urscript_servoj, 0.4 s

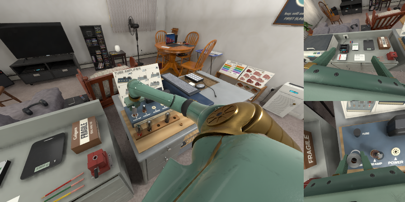R joints 40 46 -28 100 79 -113 77, 538 -364 133, 33 -9 -94, -25 -97 0, 36. L joints 14 83 57 120 -119 115 -42, 373 426 559, 82 -18 -55, -40 -86 -32, 110. Torso joints 320. Base. Head -50 40. Camera 128 -65 606, 49 -59 -64, -77 -64 0
servoj([0.6953, 0.7993, -0.4807, 1.7526, 1.3763, -1.9683, 1.3485]) # right
rq_move(172) # right
servoj([0.2377, 1.4424, 1.0003, 2.1021, -2.0840, 2.0098, -0.7380]) # left
rq_move(0) # left
set_torso([0.320])
set_base([0.000, 0.000, 0.0000])
set_head([-0.8731, 0.6983])

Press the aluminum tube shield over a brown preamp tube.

servoj([0.6798, 0.7919, -0.4828, 1.7393, 1.3459, -1.9365, 1.3275]) # right
rq_move(196) # right
set_base([0.000, 0.000, -0.0002])
